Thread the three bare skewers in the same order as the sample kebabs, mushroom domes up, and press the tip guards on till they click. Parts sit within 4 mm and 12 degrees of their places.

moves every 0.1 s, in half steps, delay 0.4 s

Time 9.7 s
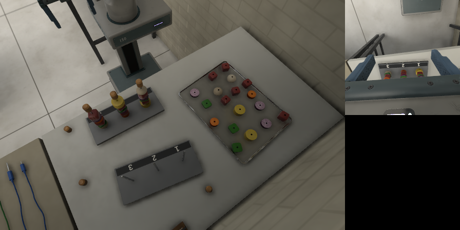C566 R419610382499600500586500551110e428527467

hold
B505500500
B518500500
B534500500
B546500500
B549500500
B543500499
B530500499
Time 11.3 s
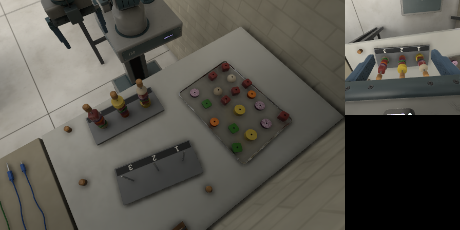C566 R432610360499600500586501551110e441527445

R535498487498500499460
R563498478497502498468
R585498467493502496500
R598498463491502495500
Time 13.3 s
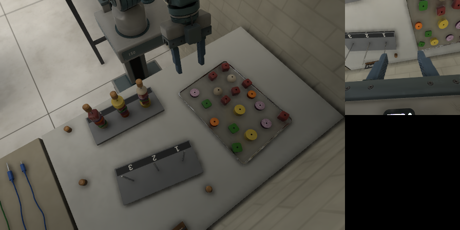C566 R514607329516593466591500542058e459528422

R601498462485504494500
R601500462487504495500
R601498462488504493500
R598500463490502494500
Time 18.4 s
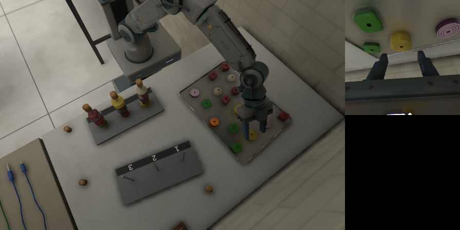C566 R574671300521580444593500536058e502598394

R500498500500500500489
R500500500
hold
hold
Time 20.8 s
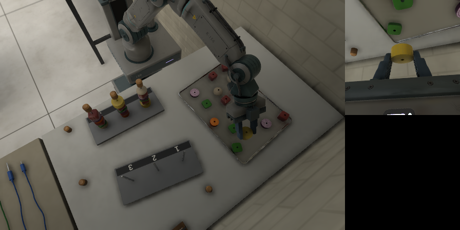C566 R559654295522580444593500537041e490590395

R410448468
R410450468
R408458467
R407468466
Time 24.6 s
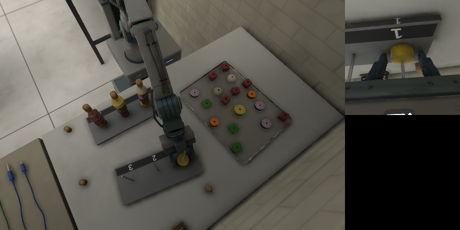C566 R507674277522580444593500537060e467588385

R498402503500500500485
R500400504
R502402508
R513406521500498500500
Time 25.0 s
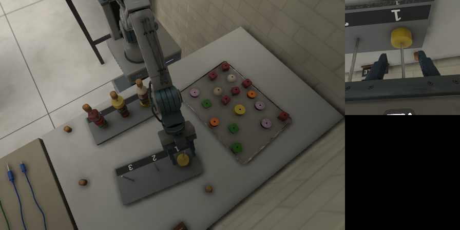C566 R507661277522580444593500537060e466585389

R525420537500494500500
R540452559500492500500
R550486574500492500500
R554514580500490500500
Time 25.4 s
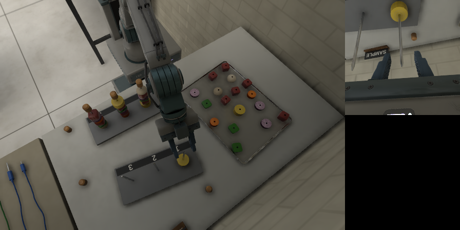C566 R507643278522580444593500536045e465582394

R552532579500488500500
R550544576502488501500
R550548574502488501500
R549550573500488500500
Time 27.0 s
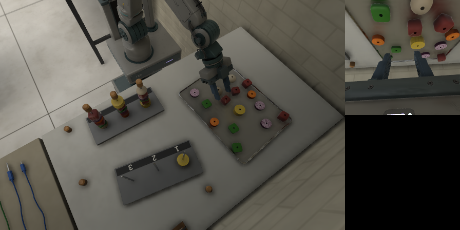C566 R547658338537580453579500562045e466574420

hold
R501502498
R508512490500498500500
R514528483
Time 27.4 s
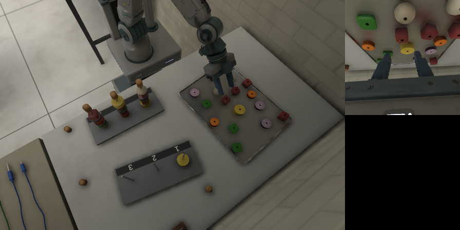C566 R551660343537580453578500562045e467574421

R518552480500498500500
R516568484500498500500
R509562491
R503542499
R499518502
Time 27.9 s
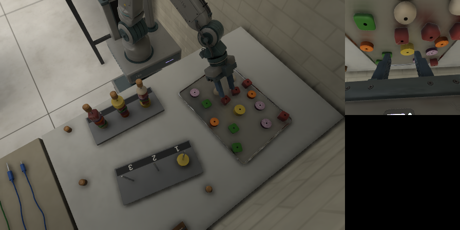C566 R552663341538580453578500563045e469575418

hold
hold
R500500500500500500489
hold
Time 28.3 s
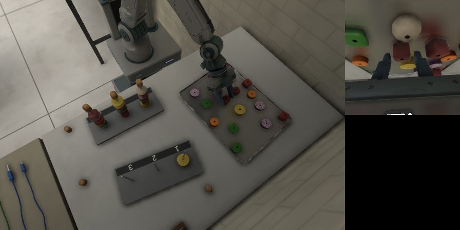C566 R555675339538580454577500564045e477578413

hold
hold
hold
hold
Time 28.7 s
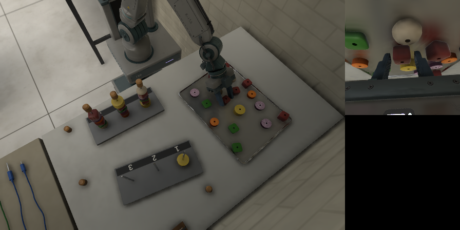C566 R554676339538580454577500564037e477578413

R500498500500500500497
R500498500500500500496
R500500500
hold
R500492500
R500476500
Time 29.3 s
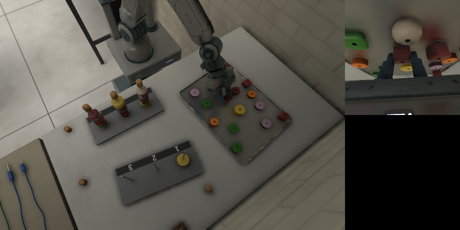C566 R555676339538580454577500564031e477578413

R491456491
R479438472
R466430454500502500500
R458430444500506500500
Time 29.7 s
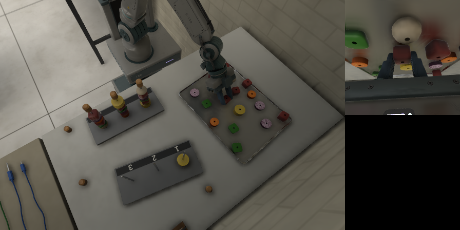C566 R555674339538580454577500564031e477578413

R454436438500508500500
R450440433500510500500
R449444431500512500500
R448444430500514500500
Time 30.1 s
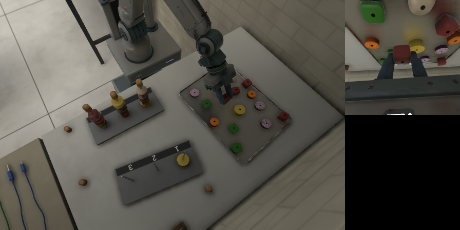C566 R549661332537580453578500563031e470576414

R448448430500514500500
R446450429500514500500
R445452426498514499500
R445454426498514499500
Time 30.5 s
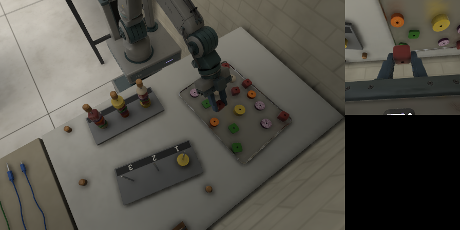C566 R538648317534580450583500556031e465575413

R445460426500514500500
R444464423500514500500
R443468422500512500500
R443474422500510500500
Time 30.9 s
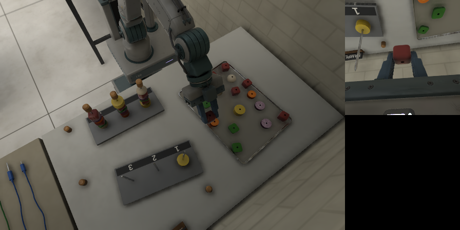C566 R526637302529580447588500547031e464576409

R450486433
R464496453497504501500
R481498473497502501500
R494498490
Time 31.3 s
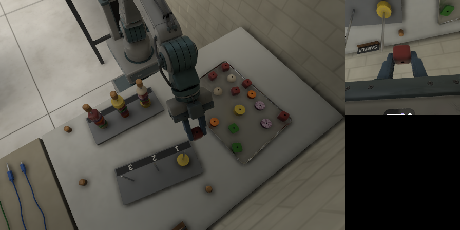C566 R514630285523580445592499539031e464579400

hold
hold
hold
hold
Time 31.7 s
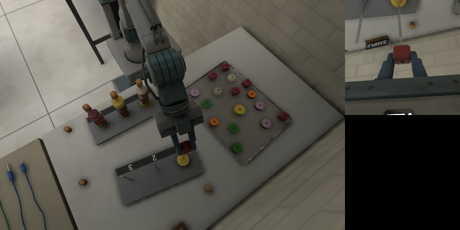C566 R507629277522580444593500536031e464583393

R500512500
R498524499
R498528499
R499526502
R499524502
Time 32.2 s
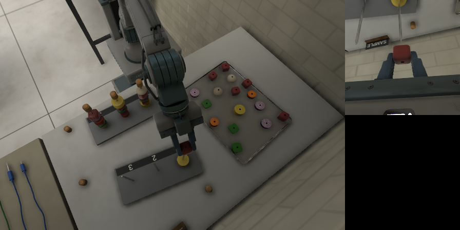C566 R507629276522580444593500536031e464583393

R500528500
R500548500
R500568500
R500582500
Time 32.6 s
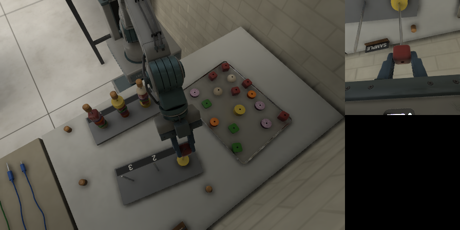C566 R507634276522580444593500536031e464583392

R500586500
R500586500
R500580500
R499560502
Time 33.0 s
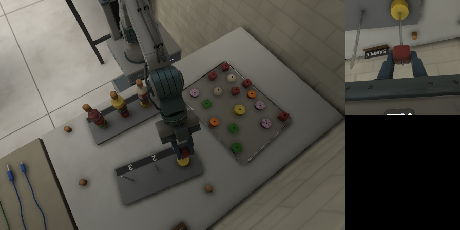C566 R507645276522580444593500536031e464583391

R499538502500500500517
R500516500
hold
R500500500
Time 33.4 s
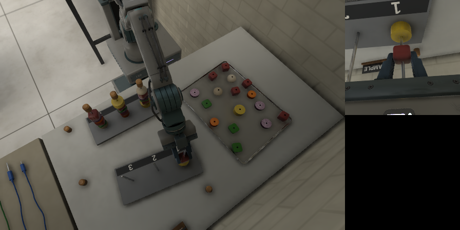C566 R507661276522580444593500536031e465586387

hold
hold
R502484501
R501464503
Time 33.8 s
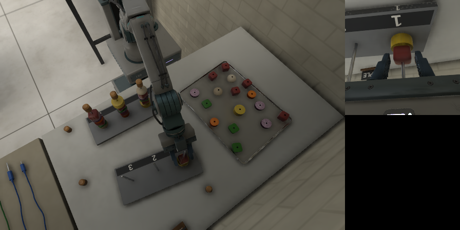C566 R507668276522580444593500536048e466587386

R498434503
R497412505
R497400505
R502398505500500500503
R508398507
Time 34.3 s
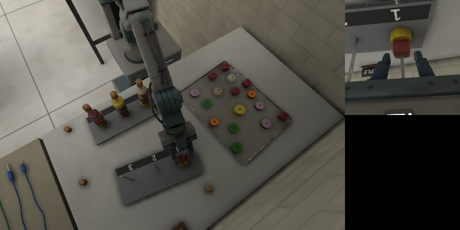C566 R507663277522580444593500536048e465586387

R517404514500498500500
R541426530500496500500
R563456544500496500500
R575496551500494500500
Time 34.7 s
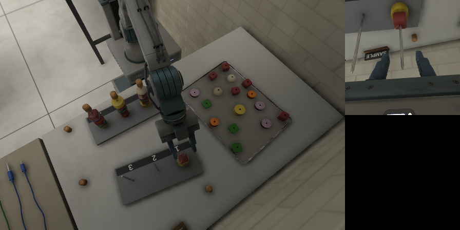C566 R507641278522580444593500536051e464583393

R576530553500494500500
R572550552500494500500
R570558551500494500500
R568564547500494500500
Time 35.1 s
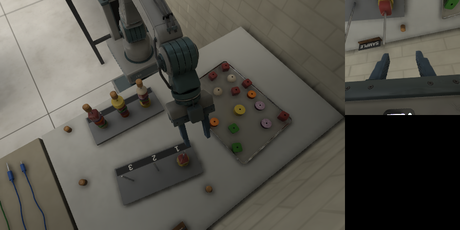C566 R517628285523580444592500539051e465581397

R566566546500494500500
R565566548500494500500
R563566547500494500500
R563562544501494498500
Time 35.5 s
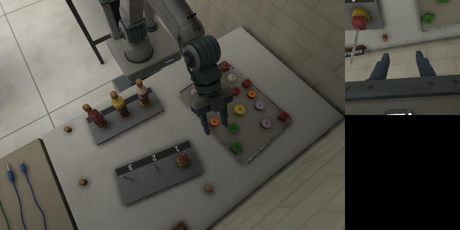C566 R533639296526580445590500543051e470580402

R561558543
R547544535500498500500
R533526523
R515512510
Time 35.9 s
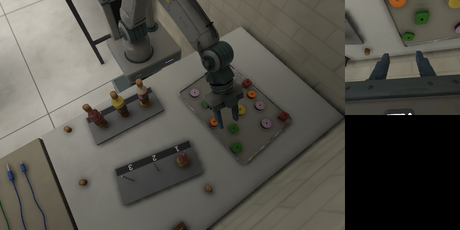C566 R547653306528580447588500547051e476581403

hold
hold
hold
hold
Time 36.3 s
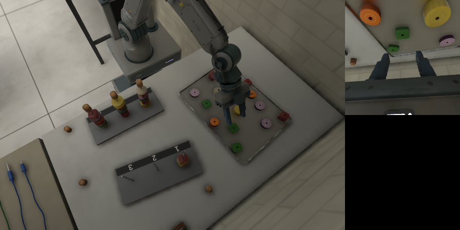C566 R557661313529580447588500548051e482583404

hold
hold
R498498499
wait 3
R505514491
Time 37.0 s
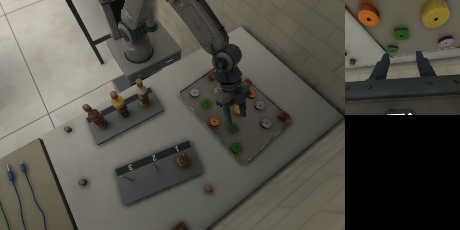C566 R557661313529580447588500548051e482583404

R511530481
R513554477
R510568483
R506562490
R502542497
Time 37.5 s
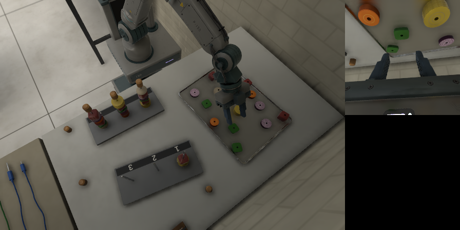C566 R557662312529580447588500548051e483583403

R500518500
R499506502
hold
R500500500500500500487
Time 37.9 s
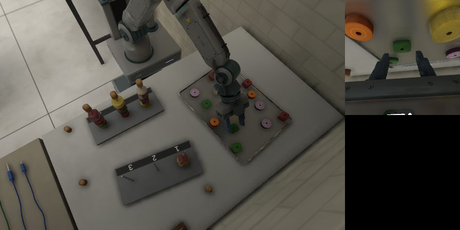C566 R559675308529580447588500548051e489588398

hold
hold
hold
hold
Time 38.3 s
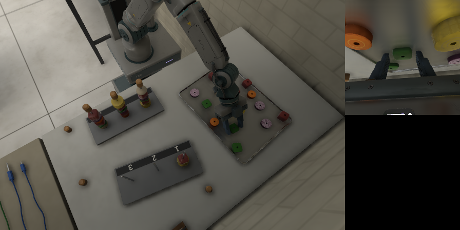C566 R559678308529580447588500548051e489589397

hold
R500498500500500500497
hold
R500500500500500500497
hold
R500492500
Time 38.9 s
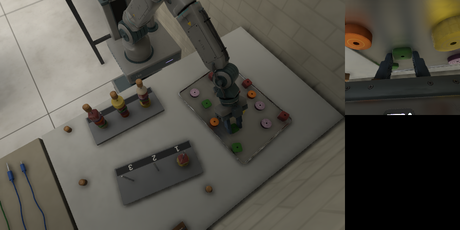C566 R559677308529580447588500548038e490589397

R500478500
R491458495
R477436487500502500500
R461424476
R449426469500502500500
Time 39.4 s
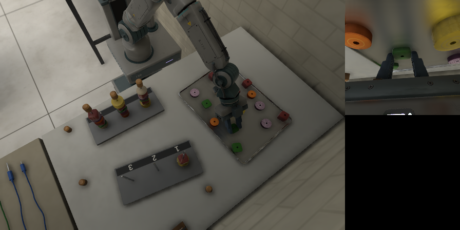C566 R559677308529580447588500548034e489589397

R440430464502504501500
R439432462500506500500
R437436461500506500500
R434440459500506500500
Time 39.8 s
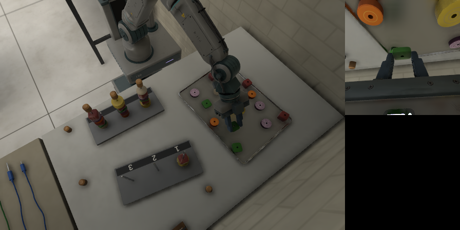C566 R555664305529580447588500547033e483585399

R432442458500506500500
R432444458500506500500
R429448456500506500500
R425452454500506500500
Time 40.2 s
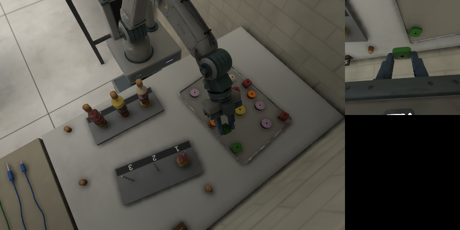C566 R541650297527580446590500544033e475582399

R425460454500506500500
R425468454500506500500e473506478
R436478460
R452490471500502500500
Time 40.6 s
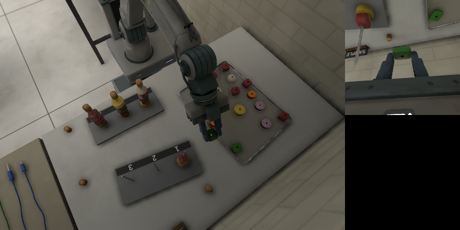C566 R526638288524580445592500540033e469581397

R477498485
R492502493
hold
hold
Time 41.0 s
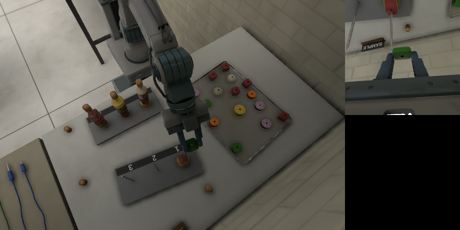C566 R510630278522580444593500537033e464582393

hold
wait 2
R499500502
hold
hold
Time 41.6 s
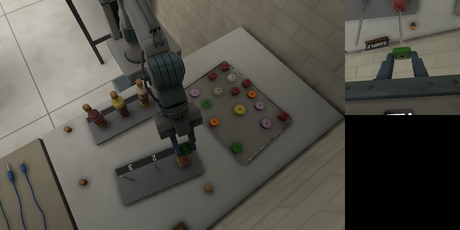C566 R507630276522580444593500536033e463583392

hold
R500512500
R500522500
R500526500
R500522500
R500522500
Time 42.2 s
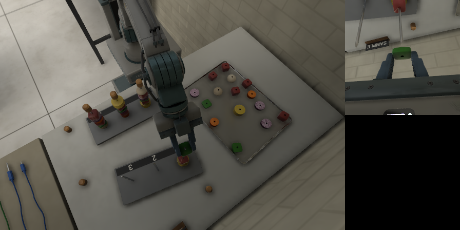C566 R507630277522580444593500536033e463583392

R501522498
R500532500
R500546500
R500564500
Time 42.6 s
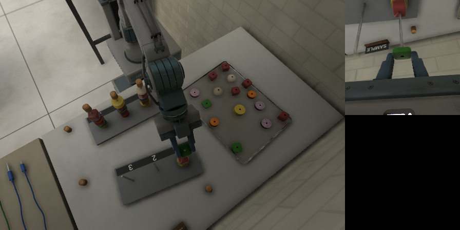C566 R507635277522580444593500536033e463583392

R500576500
R500576500
R500568500
R499550502
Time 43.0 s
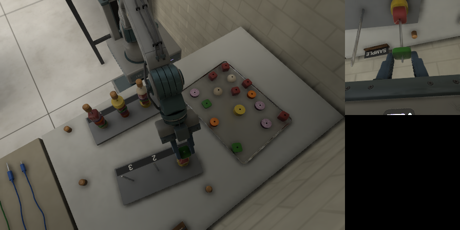C566 R507643276522580444593500536033e463583391

R499530502500500500518
R499514502
hold
hold
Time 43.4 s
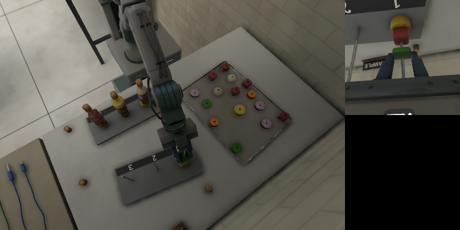C566 R507658276522580444593500536033e464585388

hold
hold
R500482500
R499460502
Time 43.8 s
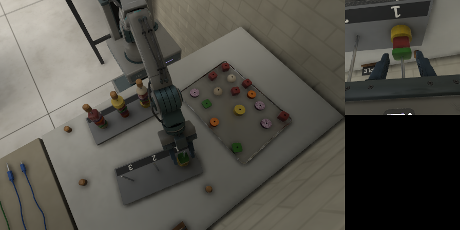C566 R507663277522580444593500536051e464586387

R497430505
R499408506
R502396505
R506394506500500500503
R519398511
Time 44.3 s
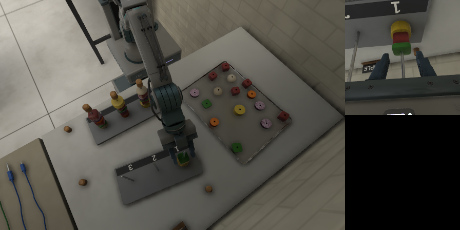C566 R507659277522580444593500536051e464585389

R536406518
R561432530
R580464538
R590498543
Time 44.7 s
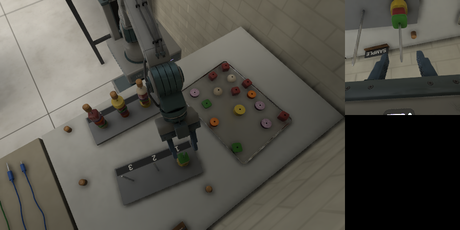C566 R507637278522580444593500536054e463582393

R592524544
R589540545
R587548541
R582554541
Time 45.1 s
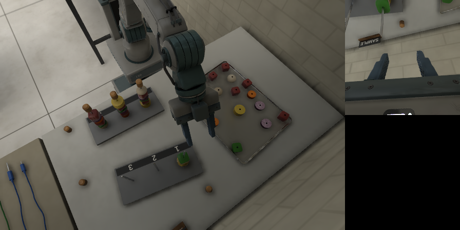C566 R519622284522580444593500536054e467582396

R581558540
R581558540
R582558538
R582560538
